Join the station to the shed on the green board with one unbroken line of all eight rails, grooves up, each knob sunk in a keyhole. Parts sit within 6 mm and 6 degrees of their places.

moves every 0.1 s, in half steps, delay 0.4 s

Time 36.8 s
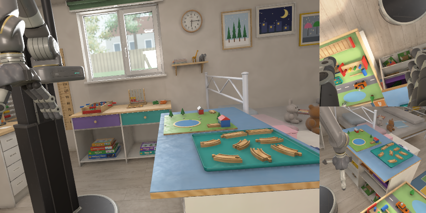C510 R387527396500600500542500591152t500408676i530590678m500590678r470590678e359378447

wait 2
R500498500e499502506
Re497506509
Re495510515
Re495514518
Re492516522
Re493518523
R500498500e492520524
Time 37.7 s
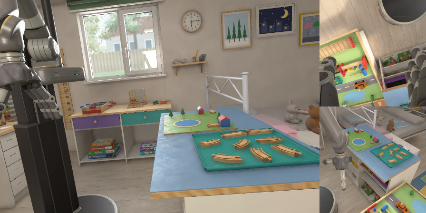C510 R387527396500600500542500591152t500408676i530590678m500590678r470590678e359380449

Re492522524
Re495524525
Re495524525
Re493524523
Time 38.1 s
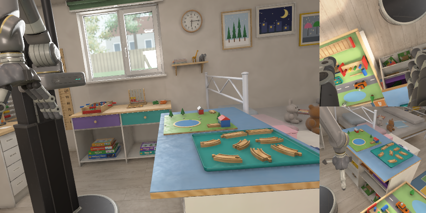C510 R387527396500600500542500591152t500408676i530590678m500590678r470590678e357384454

R500500500e495524522
R500502500e496522517
Re497516514
Re499512510
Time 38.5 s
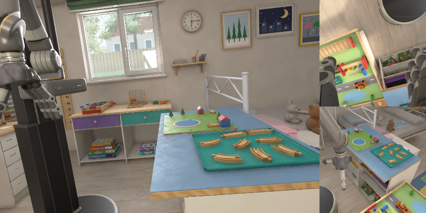C510 R387527396500600500542500591152t500408676i530590678m500590678r470590678e356389459

hold
hold
hold
hold
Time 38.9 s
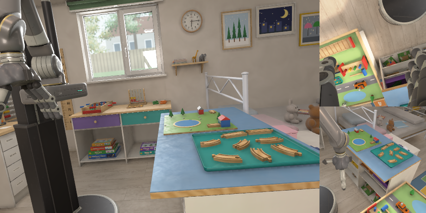C510 R387527396500600500542500591152t500408676i530590678m500590678r470590678e355393463

B502500500
B508500501
B517500503
B527500505
B537500506
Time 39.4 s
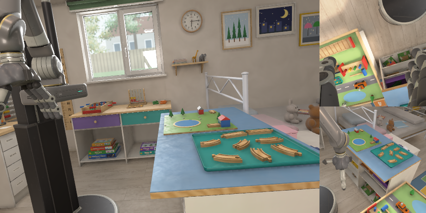C510 R387527396500600500542500591152t500408676i530590678m500590678r470590678e355393463

B546500508
B552500509
B558501510
B562501511
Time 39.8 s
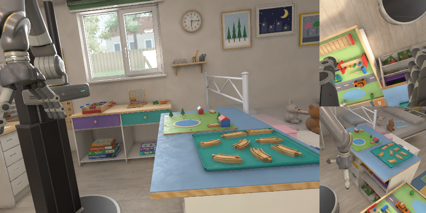C510 R396527392500600500541500591152t500408676i530590678m500590678r470590678e366393458

B565501509
B566500509
B566501510
B564501511
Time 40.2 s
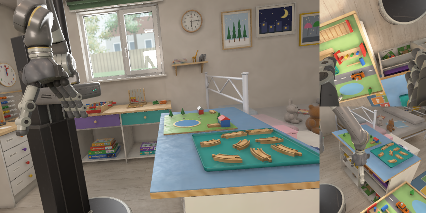C510 R422527384500600500538500592152t500408676i530590678m500590678r470590678e391393449

B560501509
B554500507
B547500507
B540500507
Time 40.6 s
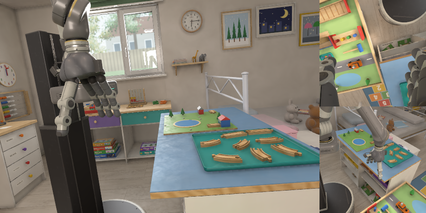C510 R453527375500600500535500594152t500408676i530590678m500590678r470590678e420393439

B531500506
B521500504
B511500502
hold
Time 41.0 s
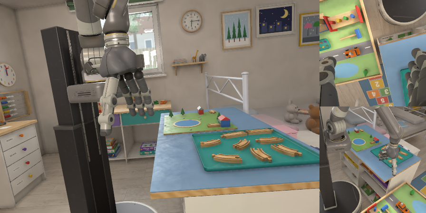C510 R477527369500600500533500594152t500408676i530590678m500590678r470590678e441393432

hold
hold
hold
hold
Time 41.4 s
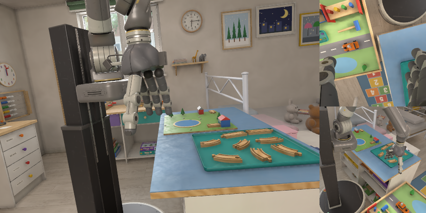C510 R486527367500600500532500595152t500408676i530590678m500590678r470590678e447393430

E508508
E528529
E551553
E562564
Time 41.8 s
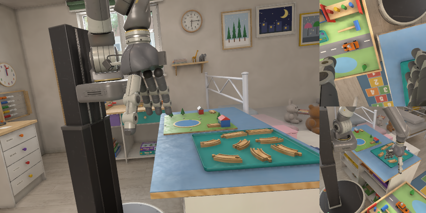C510 R485527367500600500532500595152t500408676i530590678m500590678r470590678e447393430

E551552
hold
hold
hold
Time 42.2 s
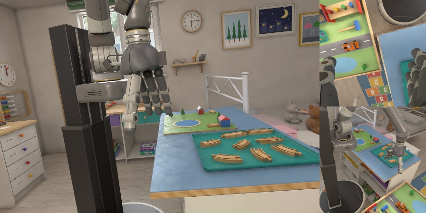C510 R485527367500600500532500595152t500408676i530590678m500590678r470590678e447393430

hold
hold
hold
Rt500501500i500499500m500499500r500499500
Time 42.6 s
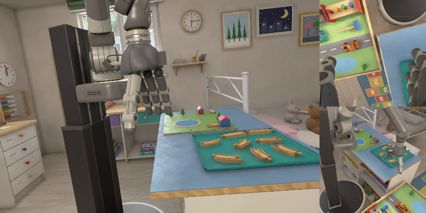C510 R485527367500600500532500595152t500408676i530590678m500590678r470590678e447393430

R507506505500502500500t500509500i500491500m500491500r500491500
R514512511500506500500t500512500i500488500m500488500r500488500
R521516516500520500500t500511499i500489499m500489499r500489499
R528520519500536500500t500508499i500490499m500490499r500490499
R536526526500552500500t500507500i500489500m500489500r500489500
R543532531500562500500t500506500i500488500m500488500r500488500
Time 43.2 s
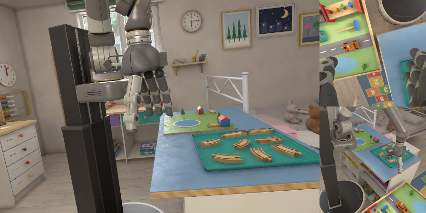C510 R487529368500600500534500594142t500416677i530581679m500581679r470581679e448393430

R545532534500566500500t500507500i500488500m500488500r500488500
R545530534500568500500t500508499i500488500m500488500r500488500
R545530532500568500500t500508499i500488500m500488500r500488500
R545530532500568500500t500509500i500488500m500488500r500488500
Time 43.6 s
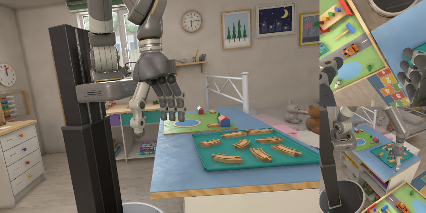C510 R495534374500600500567500575119t500425676i530567678m500567678r470567678e454395430

R545528532500568500500t500510500i500488500m500488500r500488500
R545528534500568500500t500511500i500488500m500488500r500488500
R547526532498568498500t500511500i500488500m500488500r500488500
R545526532500568498500t500511500i500495500m500495500r500495500
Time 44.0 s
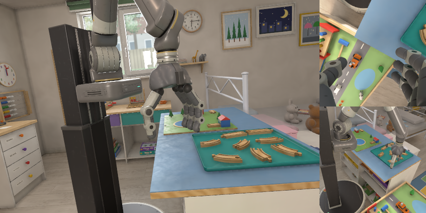C510 R505541381500600500595500531095t500434676i530552678m500552678r470552678e464397431

R545524534500566500500t500511500i500495500m500495500r500495500
R545524534500568500500t500512500i500496500m500496500r500496500
R547524532500568498500t500512500
R545524532500568500500t500502500
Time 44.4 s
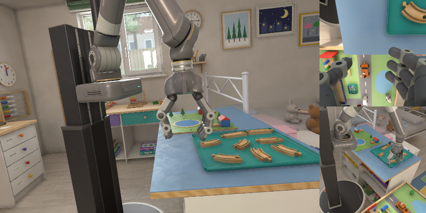C510 R515548388500600500598500478070t500446676i530540678m500540678r470540678e475400434

R545522532500568500500t500508498i500494499m500494499r500494499
R547520534500568500500t500501500i500499500m500499500r500499500
R545518534500568500500t500508499i500497500m500497500r500497500
R545518532498568498500t500502500i500502500m500502500r500502500
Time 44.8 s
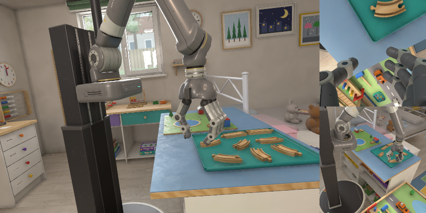C510 R525553395500600500573501432055t500458676i530536678m500536678r470536678e486404439

R545518532498570498500t500502500i500502500m500502500r500502500
R547518534500570500500
R547522534500570500500
R545526532500566500500
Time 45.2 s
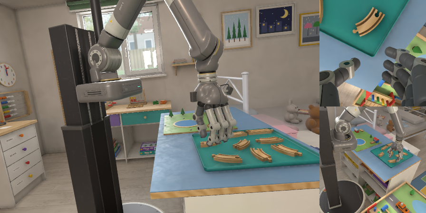C510 R535557403500600500529500404047t500463675i530533678m500533678r470533678e497409447

R540528529500554498500
R531528523500538498500
R519528515500520500500
R510524508
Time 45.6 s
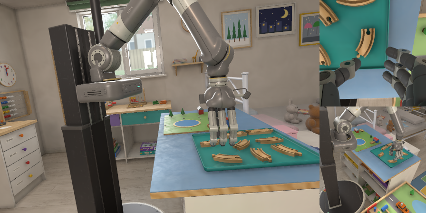C510 R546562410499600500476500403049t500463675i530535678m500535678r470535678e507416457

R505514503
hold
hold
hold
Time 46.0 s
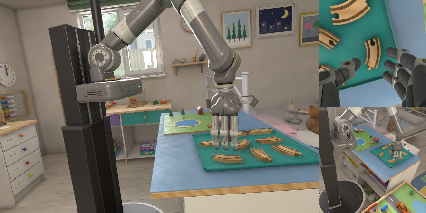C510 R551568414499600500458500409049t500463675i530535678m500535678r470535678e512421460

R495526495500498498500
R493550493500496498500
R495550495
R500534498
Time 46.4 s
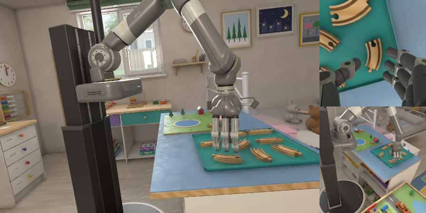C510 R551569414500600500458500409049t500463675i530535678m500535678r470535678e512422460

R498524500
R500518500
hold
hold
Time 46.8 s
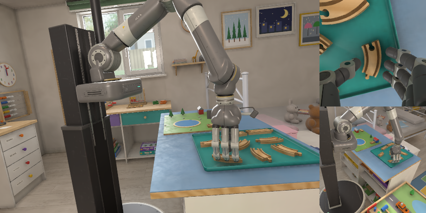C510 R550579413500600500460500408049t500463675i530535678m500535678r470535678e515427455

Rt500503501i500497501m500497501r500497501
Rt500504501i500496501m500496501r500496501
Rt500504500i500495500m500495500r500496500
R500506502t500505500i500494500m500495500r500495500
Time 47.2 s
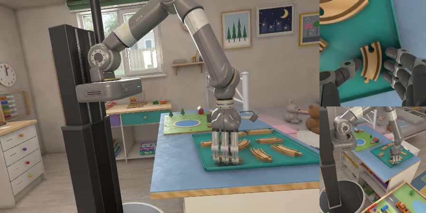C510 R550580413500600500460500409049t500463675i530535678m500535678r470535678e516429455

Rt500506500i500494500m500494500r500495500
Ri500495500m500495500r500495500
Rt500505500i500494500m500495500r500495500
Rt500500499i500494500m500499500r500495500
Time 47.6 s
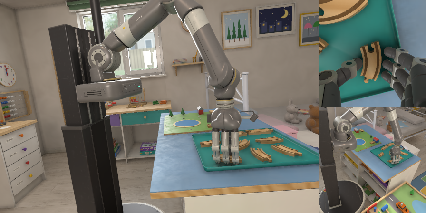C510 R550580413500600500460500408042t500466676i530530678m500531678r470531678e516429455

Ri500499500r500495500
Rt500502500i500499500m500499500r500500499
Rt500507498i500498499m500498499r500500499
Rt500511498i500496499m500496499r500498499
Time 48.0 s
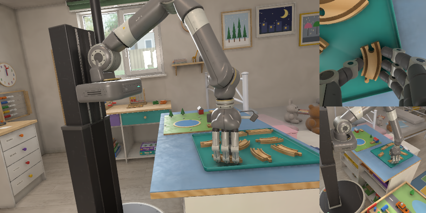C510 R550580413501600500460500408037t500467676i530524679m500528678r470525678e516428455

Rt500512497i500494498m500494499r500496499
R500498502r500495499
R500486502m500494499
R501466504
R500448510500498500500
R503432526500494502500
R509422545500490502500
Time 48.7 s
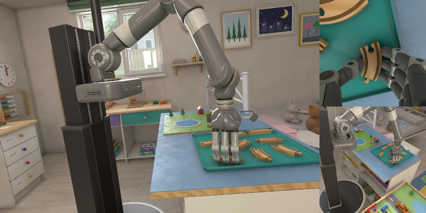C510 R550580413501600500460500408035t500469676i530524678m500528678r470525678e515428455

R514430575500482500500
R515450599500474500500
R518476613500470502500
R521494620500468502500
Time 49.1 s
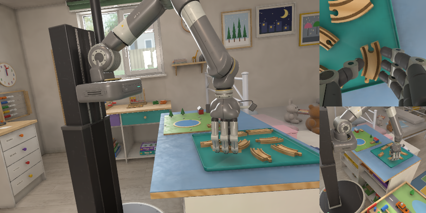C510 R551567417500600500463500407035t500469676i530524678m500528678r470525678e509418463

R523500622500468502500
R521500622500468500500
R521500620500468500500
R522500622502468500500
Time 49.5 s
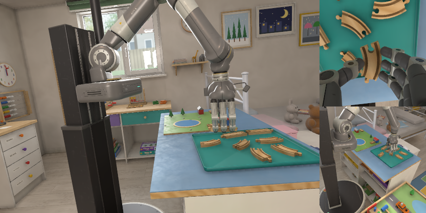C510 R554558439500600500482500402035t500469676i530524678m500528678r470525678e504411477

R522500622502468500500
R519500621500468500500
R519500621500466500500
R521500620502466500500
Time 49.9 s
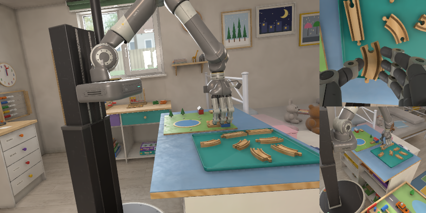C510 R559558466500600500507500400035t500469676i530524678m500528678r470525678e502411489

R521500620502468500500
R521500620500468500500
R520500623500468500500
R521500620502468500500
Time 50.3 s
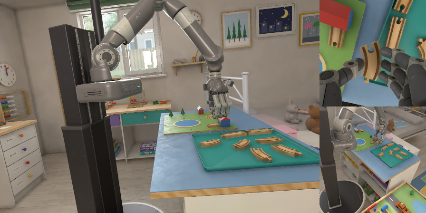C510 R564558494500600500532500405035t500469676i530524678m500528678r470525678e501413501

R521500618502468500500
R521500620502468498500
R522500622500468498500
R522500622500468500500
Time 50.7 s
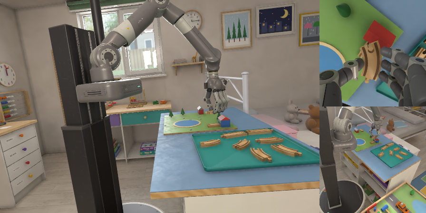C510 R569558521500600500555500416035t500469676i530524678m500528678r470525678e501419512

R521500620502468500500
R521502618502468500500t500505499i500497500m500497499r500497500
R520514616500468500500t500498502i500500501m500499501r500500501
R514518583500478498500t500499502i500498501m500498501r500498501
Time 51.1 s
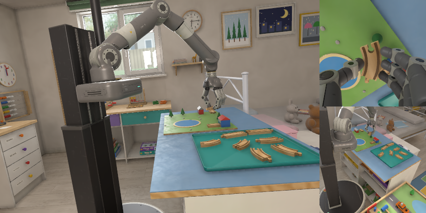C510 R573558548500600499574500433026t500475674i530521677m500524677r470523677e502428522

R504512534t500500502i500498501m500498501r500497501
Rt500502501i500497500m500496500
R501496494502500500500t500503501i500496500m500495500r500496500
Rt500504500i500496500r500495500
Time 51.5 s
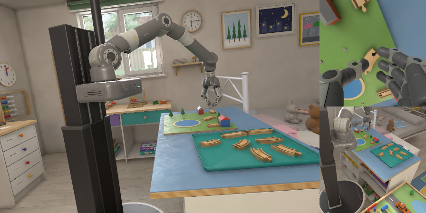C510 R578560574499600499588500452020t500478674i530518677m500522677r470521677e504443531

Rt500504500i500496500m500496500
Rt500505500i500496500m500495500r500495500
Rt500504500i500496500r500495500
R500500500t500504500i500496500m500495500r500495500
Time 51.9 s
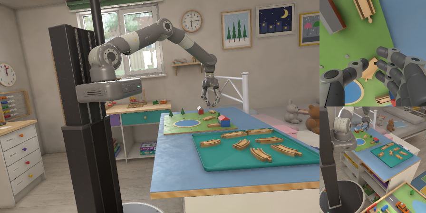C510 R578561575500600499589500454014t500480676i530515678m500517678r470516678e504443531

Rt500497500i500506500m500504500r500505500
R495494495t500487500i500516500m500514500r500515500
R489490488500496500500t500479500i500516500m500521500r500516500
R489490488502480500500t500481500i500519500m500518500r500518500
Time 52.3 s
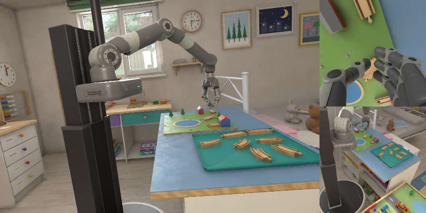C510 R578561575500600500589500454004t500485676i530510678m500512678r470511678e504443531

R494494489500460500500t500487500i500514500m500512500r500514500
R494496489500442500500
R492496489500428500500
R489496488500422500500
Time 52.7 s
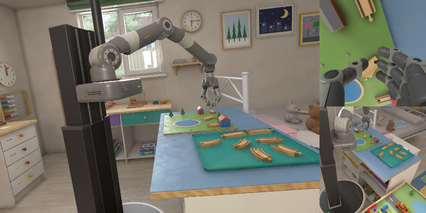C510 R577560574500600500590500457032t500472676i530524678m500527678r470524678e504439530

R489498486500422500500
R491498487500422500500
R491496487498422500500
R489498486498422500500
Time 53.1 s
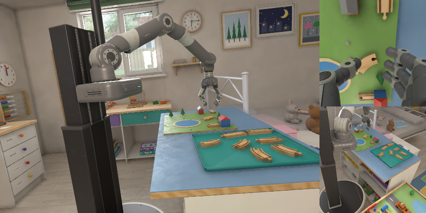C510 R575559572500600500600500503049t500463676i530535678m500535678r470535678e505436525

R489500488500422502500
R489500486500422502500
R491500485500424500500
R489500488500424500500
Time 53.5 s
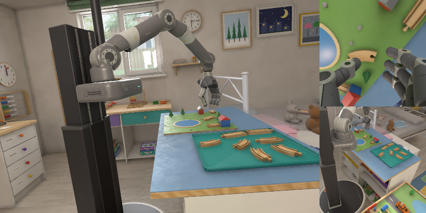C510 R573558569501600500580500560050t500462676i530536678m500535678r470535678e508433519

R489500488500422500500
R491502487500422500500
R491502487500422500500
R489504488498422500500
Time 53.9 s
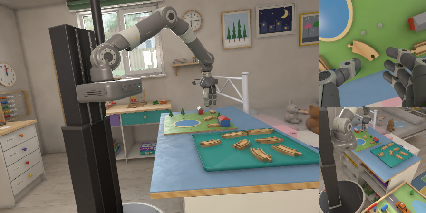C510 R571558566500600500532500595050t500462676i530536678m500535678r470535678e510431512

R489504488498424500500
R489506488500436500500
R492506489500450500500
R492510489500472500500
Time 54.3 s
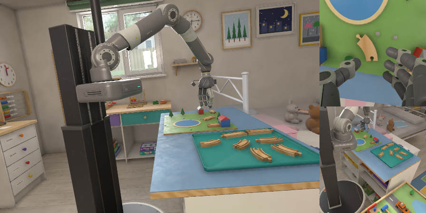C510 R569559563500600500472500596050t500462676i530536678m500535678r470535678e512430507

R492516489
R495512493
hold
hold
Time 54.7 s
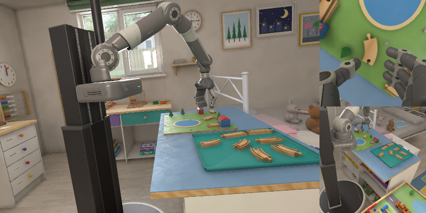C510 R566560561500600500433501574050t500462676i530536678m500535678r470535678e514430503

R511522504500514502500
R522546508500528502500
R522558508500528500500
R518552507500522498500
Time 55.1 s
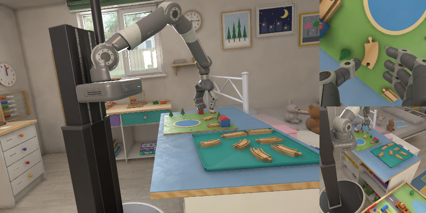C510 R566562560500600500432500573050t500462676i530536678m500535678r470535678e514431502

R507534505
R502518502
R500514500
R500516498
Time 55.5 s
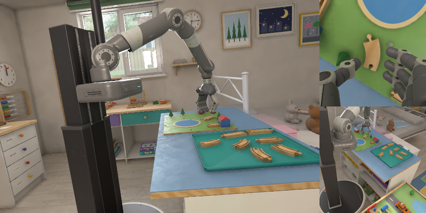C510 R569572561499600500446500584050t500462676i530536678m500535678r470535678e518440507

R500518500
R500516500
hold
R500504498
